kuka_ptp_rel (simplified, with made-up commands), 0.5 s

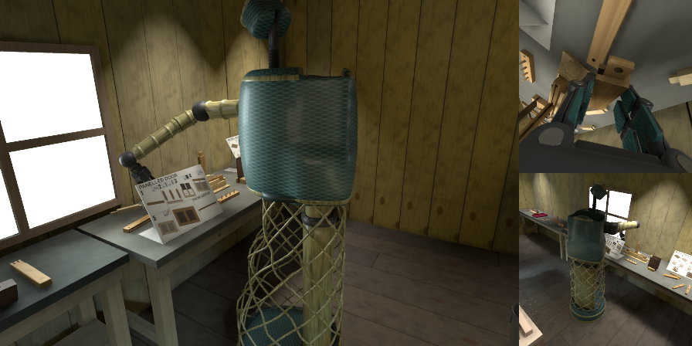R joints 87 30 63 73 88 93 -43, 813 -291 135, -27 -45 -85, 96 -10 -26, 40. Torso joints 820. Base. Camera -145 1304 738, 19 -94 -29, -98 -19 -4

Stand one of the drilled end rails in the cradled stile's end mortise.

PTP_REL {A1 2.20, A2 9.65, A3 4.62, A4 6.99, A5 5.33, A6 0.31, A7 -20.14}
GRIP(29.7)
SET_torso({t1 1.9})
